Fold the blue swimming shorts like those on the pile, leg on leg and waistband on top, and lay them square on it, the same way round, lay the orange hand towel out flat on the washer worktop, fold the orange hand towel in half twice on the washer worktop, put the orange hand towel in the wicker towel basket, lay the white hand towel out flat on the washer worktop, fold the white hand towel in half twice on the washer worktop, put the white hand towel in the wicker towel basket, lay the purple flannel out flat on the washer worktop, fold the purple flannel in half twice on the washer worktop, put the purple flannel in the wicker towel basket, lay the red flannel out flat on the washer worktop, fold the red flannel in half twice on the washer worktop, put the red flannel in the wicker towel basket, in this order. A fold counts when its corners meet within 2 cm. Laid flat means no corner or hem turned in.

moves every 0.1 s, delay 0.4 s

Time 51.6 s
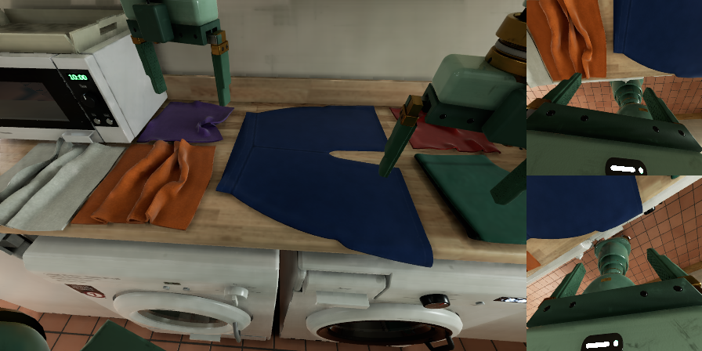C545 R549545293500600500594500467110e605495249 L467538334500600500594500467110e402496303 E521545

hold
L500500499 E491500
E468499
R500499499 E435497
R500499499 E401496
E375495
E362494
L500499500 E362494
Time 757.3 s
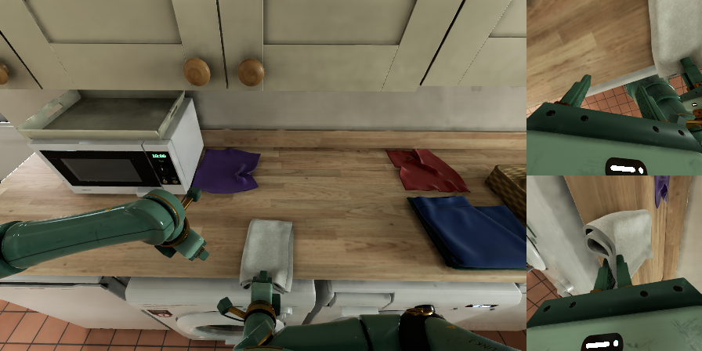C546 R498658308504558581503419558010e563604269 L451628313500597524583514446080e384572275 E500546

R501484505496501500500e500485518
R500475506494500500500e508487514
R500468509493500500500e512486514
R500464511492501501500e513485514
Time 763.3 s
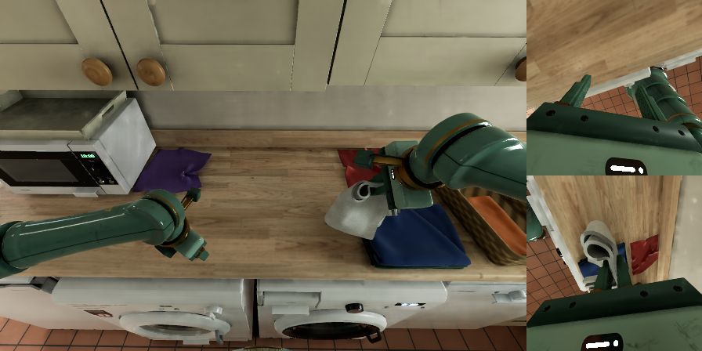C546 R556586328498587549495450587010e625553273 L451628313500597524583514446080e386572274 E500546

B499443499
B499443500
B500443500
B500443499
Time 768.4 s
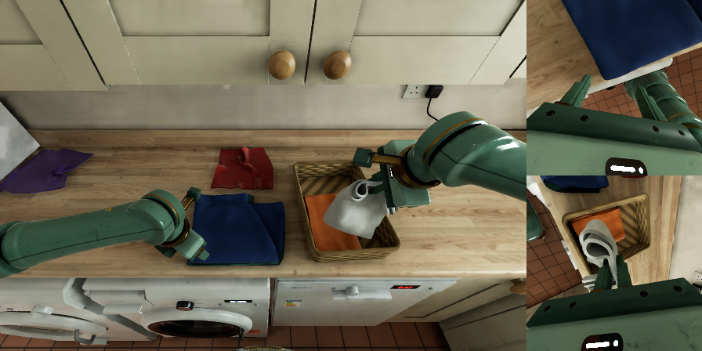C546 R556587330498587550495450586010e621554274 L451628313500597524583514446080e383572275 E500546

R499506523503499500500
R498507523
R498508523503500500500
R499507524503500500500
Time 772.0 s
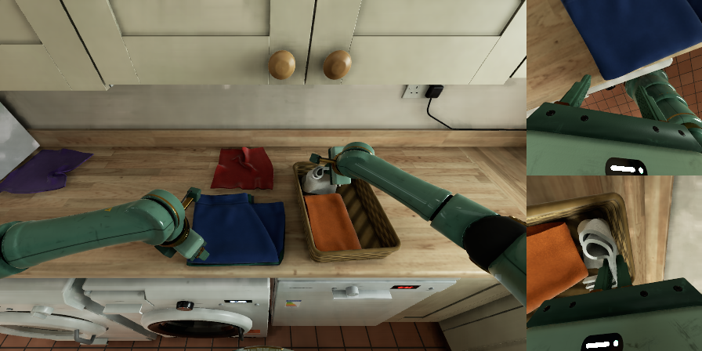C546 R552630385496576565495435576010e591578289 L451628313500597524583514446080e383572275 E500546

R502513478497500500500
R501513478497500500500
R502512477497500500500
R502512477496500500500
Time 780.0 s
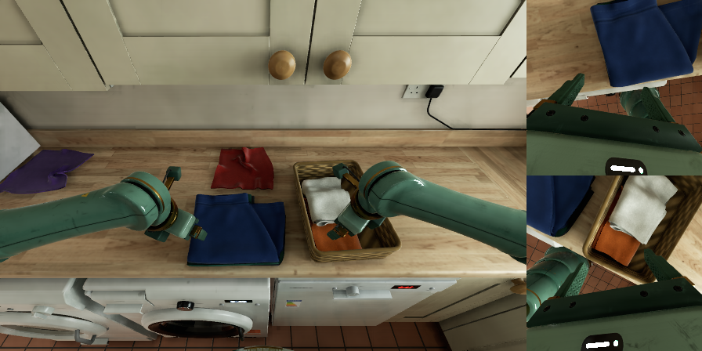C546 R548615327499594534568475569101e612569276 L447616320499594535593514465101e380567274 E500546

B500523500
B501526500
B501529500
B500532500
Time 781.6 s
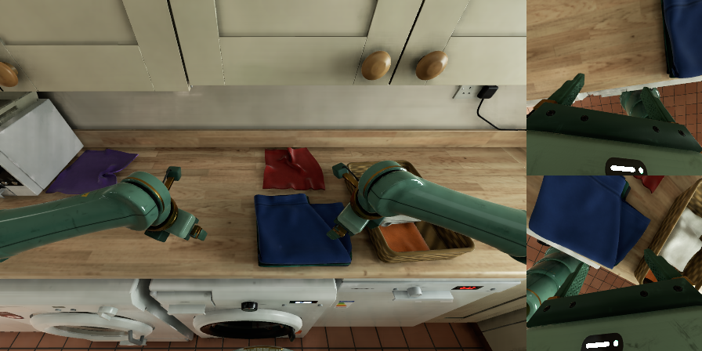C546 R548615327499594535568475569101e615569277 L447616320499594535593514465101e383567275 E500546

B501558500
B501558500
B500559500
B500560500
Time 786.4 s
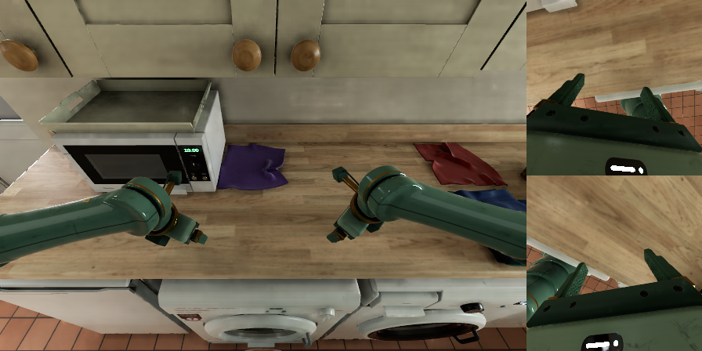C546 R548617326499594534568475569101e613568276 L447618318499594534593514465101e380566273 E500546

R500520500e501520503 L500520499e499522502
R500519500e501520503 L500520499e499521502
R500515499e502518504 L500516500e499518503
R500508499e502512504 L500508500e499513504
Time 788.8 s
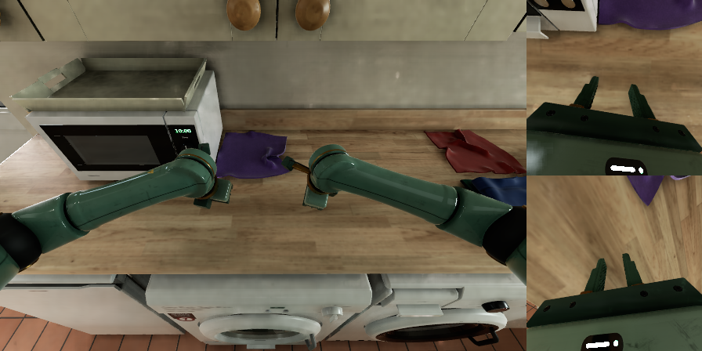C546 R527617352499588547520454587030e590571292 L463619348499589546599508487055e401574288 E500546

R484506534504488493494 L510507534504495496496
R485507533504488494500 L509508534504495496500
R486509532504489494495 L509509533504495497500
R489510532503491495500 L508510532503497498500
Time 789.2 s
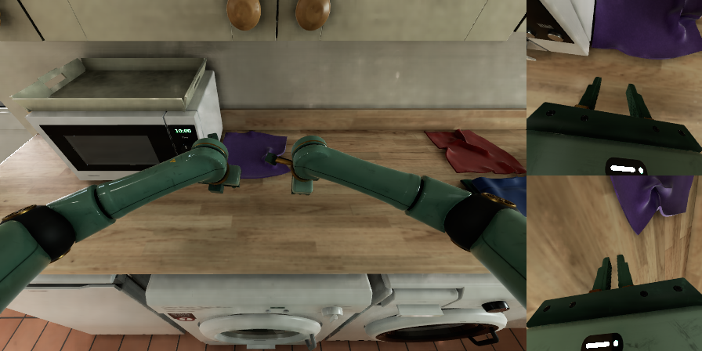C546 R520620367500586550500450586012e578570298 L468621363498587550600505495046e411574292 E500546

R491512530502493496500 L507512531502498499500
R493513526501496498500 L505514527502499499500
R494513522501497499500 L503513523
R496511516 L501511517
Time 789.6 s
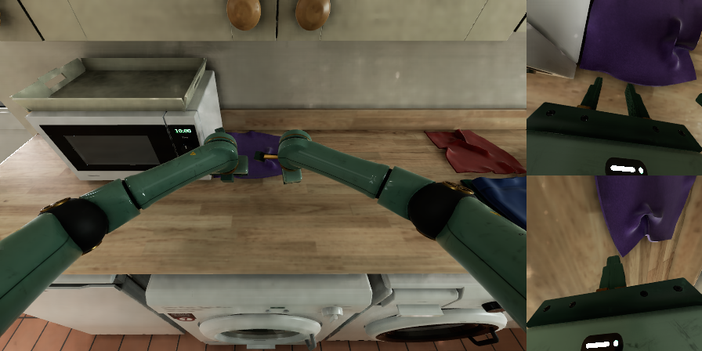C546 R513624381499584554482447583000e564568301 L471625378499585553600501501042e423574296 E500546

R498508511 L500508512
R500504506501500500500
L500500502
L499500500500500500497
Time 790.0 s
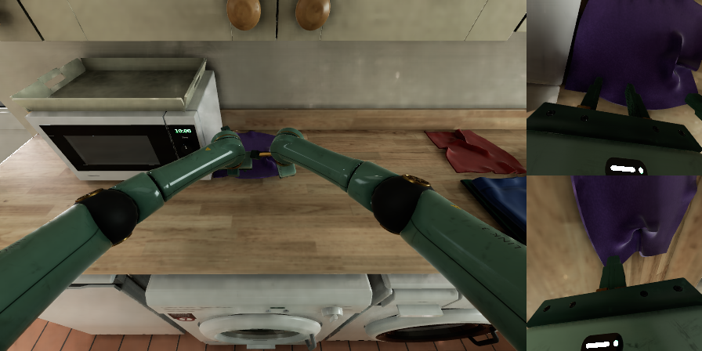C546 R511630391498584554476447582000e549566302 L473631388499584554600500502042e434572298 E500546

L500500500500500500496
L500499500500500500490
hold
R500499499 L500500499500500500510
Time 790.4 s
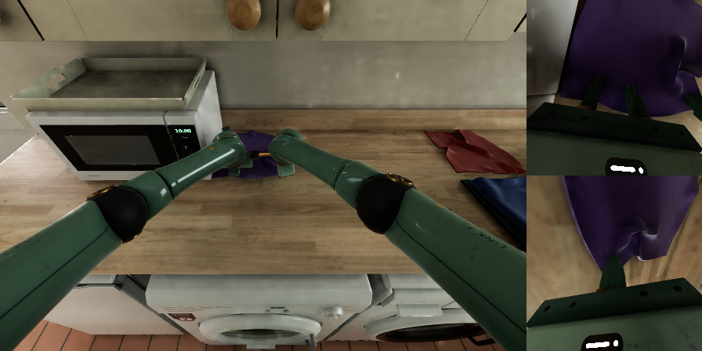C546 R510631393498584555476447581000e545566302 L472632390499584555600500502040e437571299 E500546

L500500499
hold
hold
R500500500
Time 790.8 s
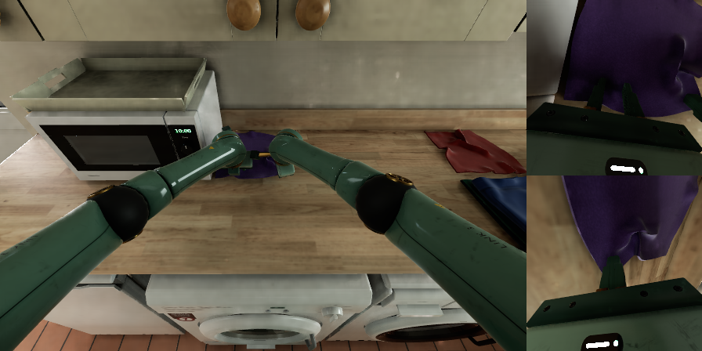C546 R510631393498584555476447581000e545566302 L472632390499584555600500502041e437571299 E500546

L499500500
R500501500 L499501500
L500502500
R501501500 L500502500
hold
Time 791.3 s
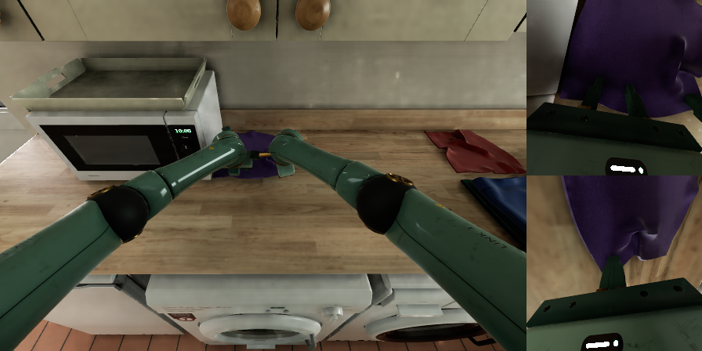C546 R510631393498584555476447581000e545566302 L472632390499584555600500502040e437571299 E500546

hold
R500501500
R501501496 L500501497
R502502490499502501500 L501502491
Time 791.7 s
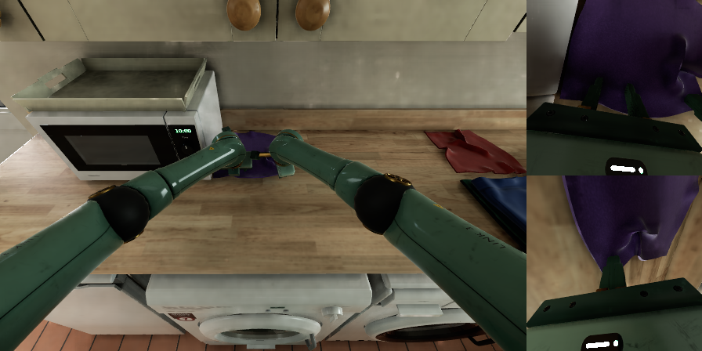C546 R511631393498584555476446581000e544566302 L472633390499584555600500502040e437571299 E500546

R503503482499503502500 L501503484499500500500
R504504475499504503500 L502505478498500500500
R505506472498505503500 L502506475
R505507471497505503500 L502508473498500500500
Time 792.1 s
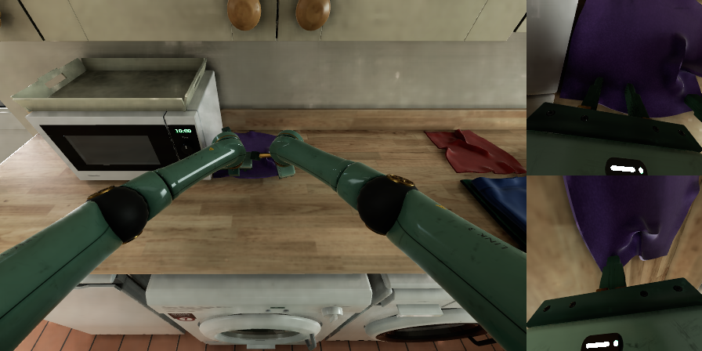C546 R511631391499584555478447582000e548567302 L472633388499584555600500502040e435572298 E500546

R505508470497505503500 L501509473497500500500
R506508470497505503500 L502510472496500500500
R506509470496505502500 L502511471
R505509470496505502500 L502511471496500500500
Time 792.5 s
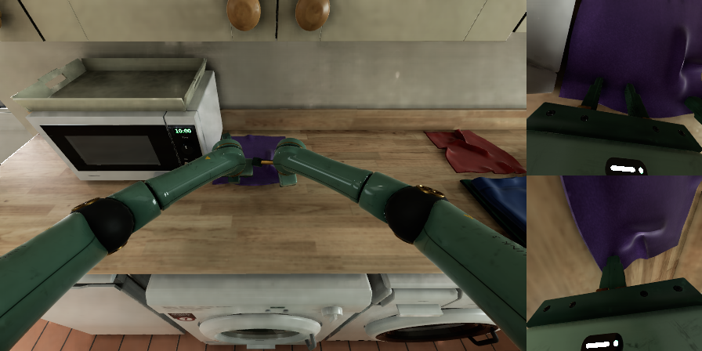C546 R513632381498584554485446583000e562572300 L474633379499584554600500502040e428577295 E500546

R504509469496504502500 L502512471495500500500
R504509469496502501500 L503512470495500500500
R505509469495501500500 L503512469495500500500
R505509468495501500500 L503512468495500500500
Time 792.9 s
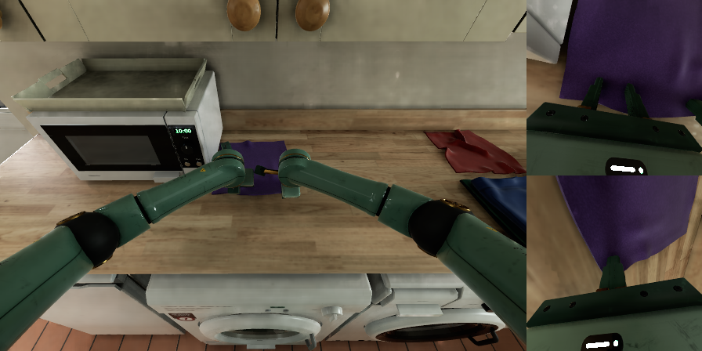C546 R515632369498585552494448585000e572577297 L475633369499585553600500502040e422581292 E500546

R504509468495501500500 L503512468495499500500
R504508468495501500500 L503512468494500500500
R504508468495502500500 L503511468494500500500
R504508468 L503511468
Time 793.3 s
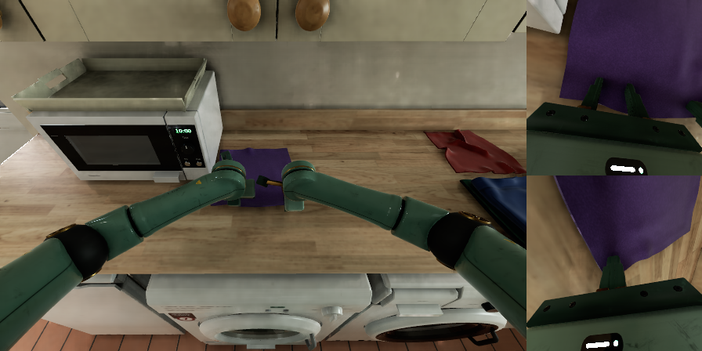C546 R517632357498587550497450586000e579579293 L476633357499586551600500502040e418585287 E500546

R503507468496501500500 L503511468495500500500
R503507468495501500500 L503511468494500500500
R504507469495501500500 L503511467494500500500
R503506468495501500500 L503510467495500500500
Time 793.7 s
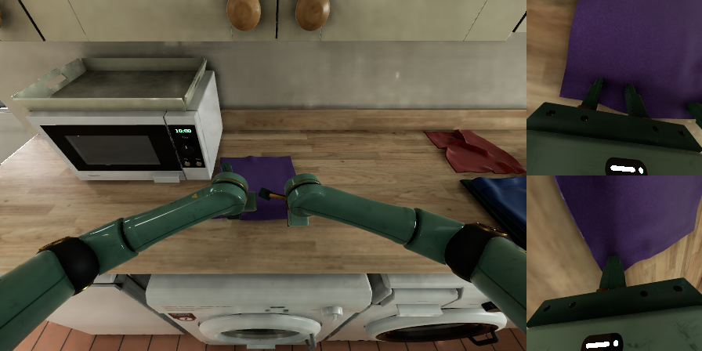C546 R518632344499588548499452588000e584582289 L478633345499588548600500502040e415588283 E500546

R503506468496501500500 L503510466495500500500
R503505468496502500500 L503509466495500500500
R503505470496502500500 L503509468495500501500
R503505474496501500500 L503509472495500500500
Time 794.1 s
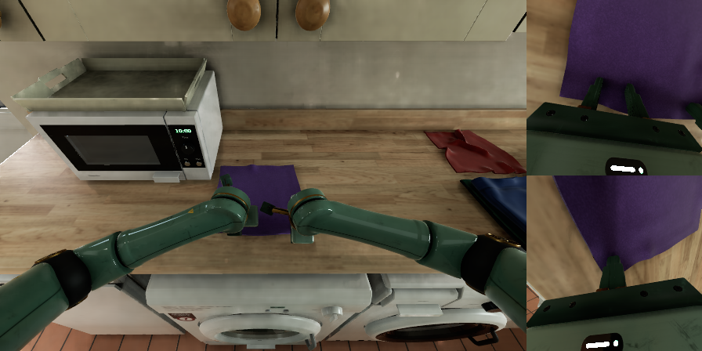C546 R519632331499590544500456590000e588584285 L479633332499589545600500502040e414592279 E500546

R502504479 L503508477496500500500
R501504483 L502507482
R501504489498501500500 L502507487497500500500
R501503494 L501507492
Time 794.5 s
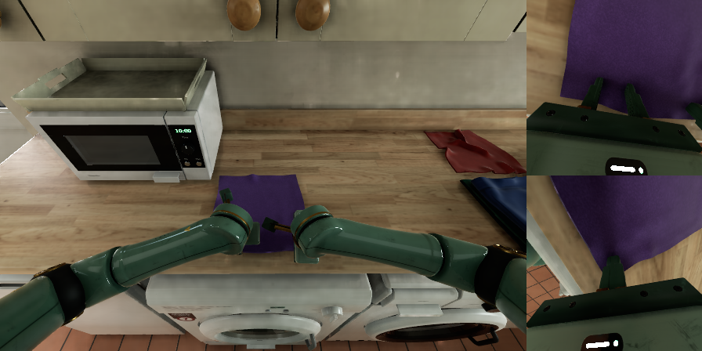C546 R521632320499591541502459591000e591586281 L480633321499591542600500502040e413595275 E500546

R500503497498500500500
hold
hold
R500494499498501501511 L500498497497500500505
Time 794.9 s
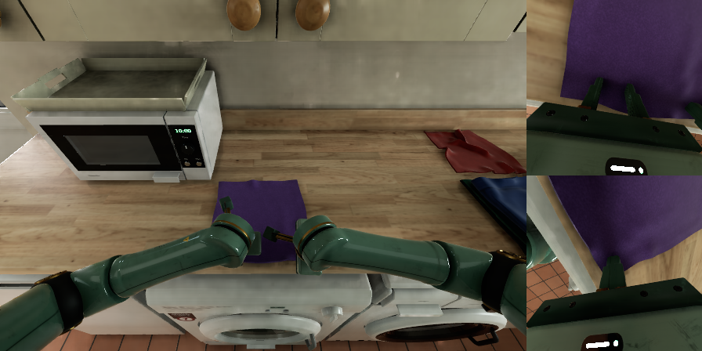C546 R521632315499592540503460592000e592587280 L481633316499591541600500503040e414596273 E500546

R501485501497503501521 L501489496495501500510
R501482504497506502500 L501484498494501500500
R500484507497510504506 L500484498494501501504
R500488510497513505500 L500487497494502501500
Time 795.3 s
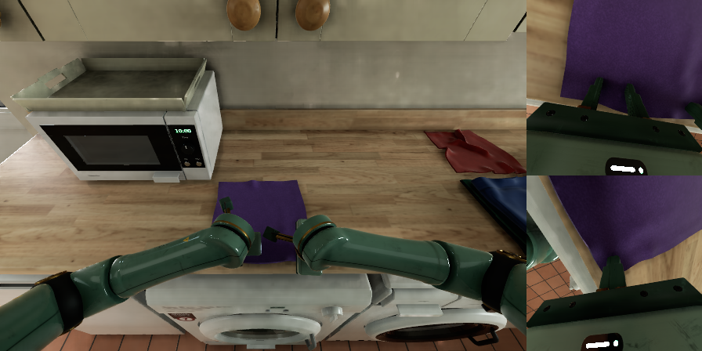C546 R521631315499592539503461592000e592586280 L481633315499592539600500503042e414596273 E500546

R501490512497515505507 L501489497494503500503
R501492515497516505500 L500492497494503501500
R500493517497516505507 L500493497494502501504
R500495519497515505500 L500495497494502501500
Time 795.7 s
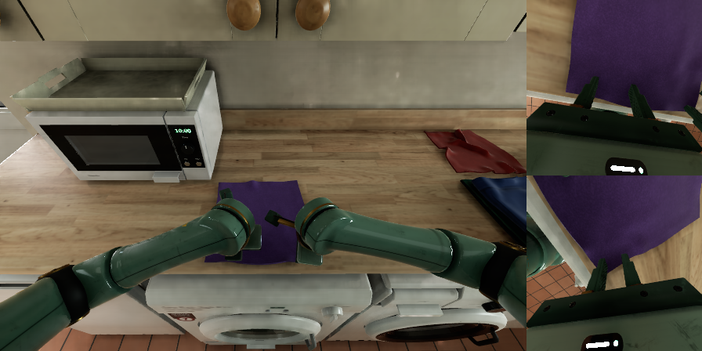C546 R521624318499594535518466592027e591583283 L481627314499595531600501500054e415595276 E500546

R499496520498515505506 L500495497494503500503
R499496520498515505500 L501496497493503500500
R499496519498515504506 L500496497494502501500
R498496519498516504500 L501496498494502501500
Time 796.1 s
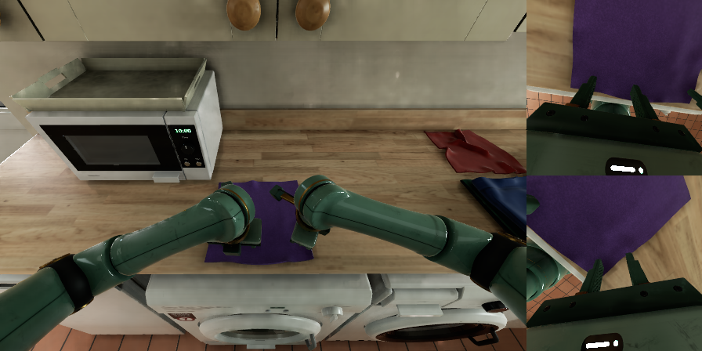C546 R522621325500595530541473587041e589581286 L481624313499597523600501497061e416592280 E500546

R497497519498516504505 L501497498495503500504
R496497519498516504500 L501497498495503500500
R494497520498515504504 L501497498496503500500
R492497521498515504500 L502496498496503500500
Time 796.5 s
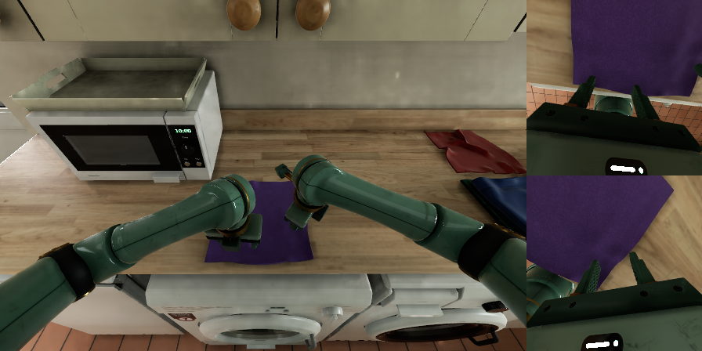C546 R521620334500596527562479576053e585579290 L481622312499599514600502493064e416588283 E500546

R491498521498516504505 L502497498495503500500
R490498521498516503500 L502497498495503500500
R489498521498515503503 L502497498496502500503
R490498520499514503500 L502498498497502500500
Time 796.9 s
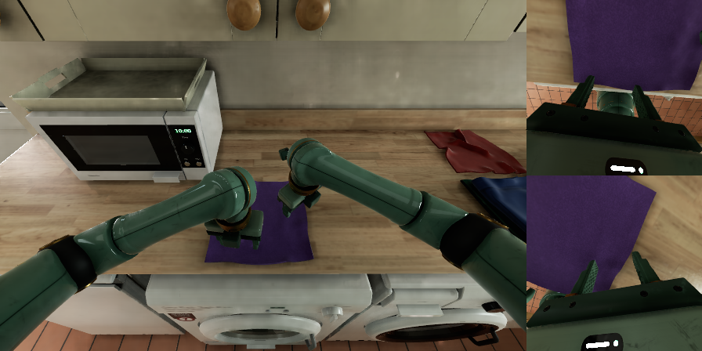C546 R518619343500597523579486560062e579578293 L482621312500600507599501488068e417586285 E500546

R491499517499512503500 L502499499497502500504
R493499513500508502500 L502499499497502500500
R495500509500506501500
R497500504
